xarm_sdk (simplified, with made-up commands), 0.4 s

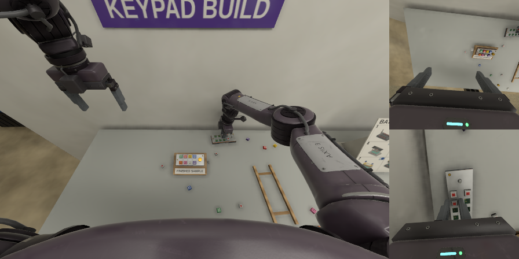R 618 -180 32, 0 0 -100, -99 -10 0, 22. L 432 276 431, 0 0 -100, 0 -100 0, 110. Base. Head 0 51. Camera 133 1 695, 62 0 -78, 0 -100 0
right.set_servo_cartesian([617.9, -180.4, 32.0, 179.9, -0.1, -84.0])
right.set_gripper_position(168)
left.set_servo_cartesian([431.8, 276.4, 431.2, 179.9, 0.1, 0.0])
left.set_gripper_position(850)
base.move(0.0, 0.0, 0.0)
head.move(0.0, 51.3)

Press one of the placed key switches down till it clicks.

right.set_servo_cartesian([617.5, -181.0, 45.0, 179.9, 0.0, -84.0])
left.set_servo_cartesian([431.8, 276.4, 431.1, 179.9, 0.1, 0.0])
base.move(-0.2, -0.1, 0.0)
